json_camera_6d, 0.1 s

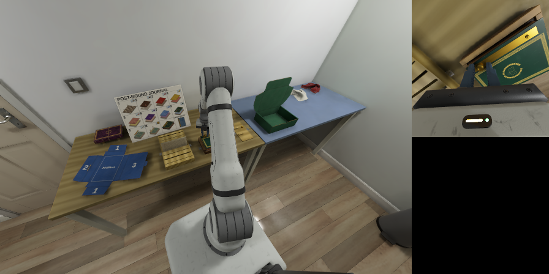R -5 -17 953, 0 69 72, 99 10 -10, 24. Base. Camera 758, 0 -69 -73
{"arm": {"position": [-0.005, -0.017, 0.953], "rotation": [0.143, -0.717, 0.682, 0.990, 0.104, -0.099], "gripper": 0.024}, "base": [0.000, 0.000, 0.000]}

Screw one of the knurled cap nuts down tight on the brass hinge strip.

{"arm": {"position": [-0.005, -0.018, 0.953], "rotation": [0.082, -0.722, 0.687, 0.997, 0.060, -0.057], "gripper": 0.000}, "base": [0.000, 0.000, 0.000]}
